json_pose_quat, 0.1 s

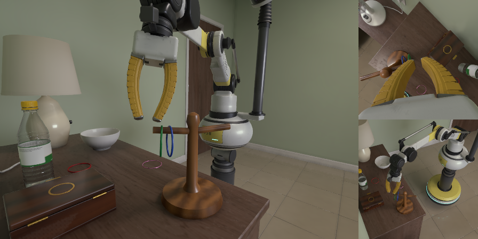R 832 292 190, 24 11 -96, 78 -62 13, 18. Camera 1051 585 253, -72 -68 -18, -69 73 1
{"arm": {"position": [0.832, 0.292, 0.190], "rotation": [0.006, 0.890, 0.437, 0.134], "gripper": 0.018}}

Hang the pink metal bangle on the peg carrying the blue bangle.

{"arm": {"position": [0.833, 0.291, 0.190], "rotation": [-0.017, 0.959, 0.245, 0.138], "gripper": 0.024}}
